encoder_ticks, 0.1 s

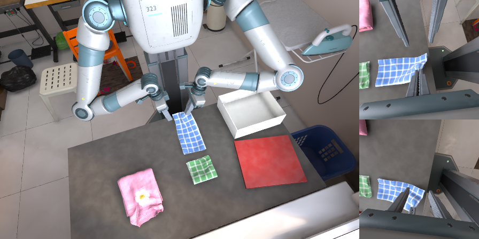R joints 15 33 -71 143 -151 103 -7, 226 -83 117, -1 19 -98, -100 -3 1, 65. L joints 57 26 -121 136 27 -69 35, 237 23 94, -1 -33 -95, -100 -3 2, 3. Torso joints 829. Base. Camera 865 -131 1048, -53 9 -85, 27 96 -7
2216,2424,1245,3676,326,3219,1965,65,2697,2343,674,3597,2357,1267,2452,3,829,0,0,2048

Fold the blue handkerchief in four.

2217,2425,1245,3677,327,3220,1965,65,2706,2346,678,3599,2373,1274,2449,5,829,0,0,2048
